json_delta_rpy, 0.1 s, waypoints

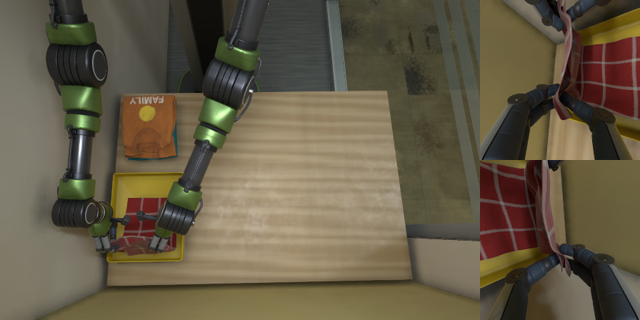R 760 -134 145, 61 14 -78, 77 14 62, 0, tips 0 -4 141, 12 8 144, -12 6 144. L 737 -9 142, 63 -33 -70, -77 -13 -62, 0, tips 0 5 142, 12 -6 144, -12 -6 144. Base. Camera 658 226 1093, -22 -2 -97, -16 99 1

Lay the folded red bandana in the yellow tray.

{"right": {"position": {"x": -18.1, "y": -3.2, "z": -10.9}, "rotation": {"roll": 0.5, "pitch": -1.5, "yaw": 0.0}, "thumb": {"thumb_x": 0.0, "thumb_y": 13.3, "thumb_z": -8.2}, "index": {"index_x": 0.0, "index_y": -12.0, "index_z": -5.7}, "middle": {"middle_x": 0.0, "middle_y": -10.7, "middle_z": -5.7}}, "left": {"position": {"x": -15.8, "y": -2.3, "z": -9.8}, "rotation": {"roll": 0.3, "pitch": -1.5, "yaw": 0.0}, "thumb": {"thumb_x": 0.0, "thumb_y": -14.8, "thumb_z": -8.5}, "index": {"index_x": 0.0, "index_y": 12.3, "index_z": -6.4}, "middle": {"middle_x": 0.0, "middle_y": 12.2, "middle_z": -6.3}}}
